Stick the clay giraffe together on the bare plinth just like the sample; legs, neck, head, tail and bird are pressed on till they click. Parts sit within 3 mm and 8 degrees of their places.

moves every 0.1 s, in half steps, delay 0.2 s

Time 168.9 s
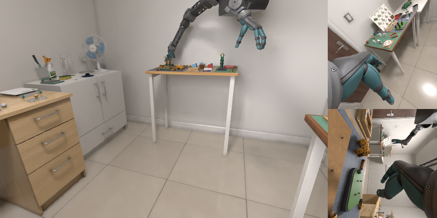C520 R505541699435557449548479415012t515528624i515566625m506544574r490540566e565442728 L603510483492600501442495581096t515512623i521394624m504394625r487393622e651411461

R483518555518546492500
R483518555518546492500
R486516545516536493500
R494508522509518496500
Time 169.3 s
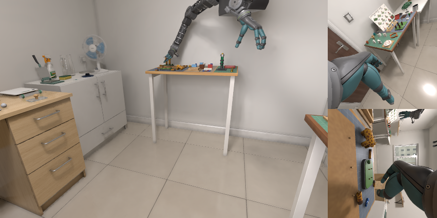C520 R501546712427566482515489402012t515528624i515566625m506544574r490540566e569436731 L603510483492600501442495581096t515512623i521394624m504394625r487393622e651411461

hold
R500500500
hold
R497502505500504500500
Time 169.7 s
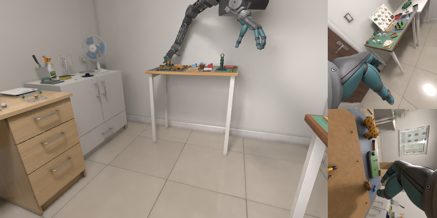C520 R499548718427569499498497400012t515528624i515566625m506544574r490540566e570434732 L602510483492600500442495581096t515512623i521394624m504394625r487393622e651411461

R496506516505512499500
R494508519506516497500
R496504511504510498500
R498500503
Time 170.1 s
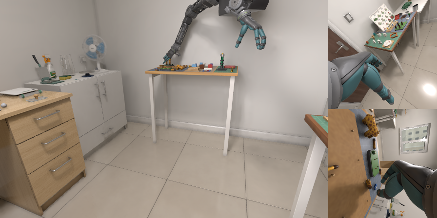C520 R499548720428569503494498400012t515528624i515566625m506544574r490540566e570434732 L602510483492600500442495581096t515512623i521394624m504394625r487393622e651411461

hold
hold
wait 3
R501506494502508501500
R503512490502514501500
